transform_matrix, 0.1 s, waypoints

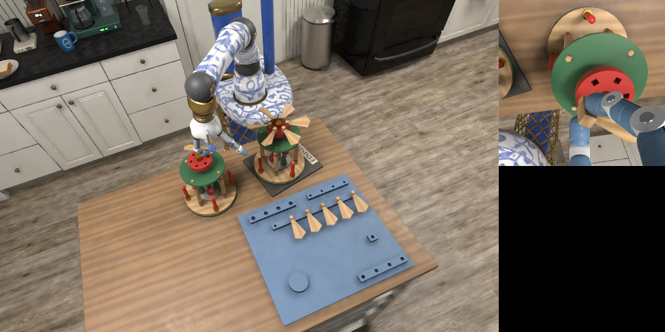R 497 -293 302, -10 -7 -99, -57 -81 12, 77, tips 0 -115 125, 12 5 148, -11 4 147. Base. Camera 1165 -352 1033, -59 16 -79, 36 93 -8
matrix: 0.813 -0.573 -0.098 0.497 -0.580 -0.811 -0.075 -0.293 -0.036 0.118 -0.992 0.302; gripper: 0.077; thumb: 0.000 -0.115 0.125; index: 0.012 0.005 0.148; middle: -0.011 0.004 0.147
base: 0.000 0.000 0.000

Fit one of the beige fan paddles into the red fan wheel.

matrix: 0.561 -0.816 -0.141 0.443 -0.828 -0.554 -0.091 -0.331 -0.004 0.168 -0.986 0.285; gripper: 0.063; index: 0.004 0.003 0.145; middle: -0.004 0.002 0.144
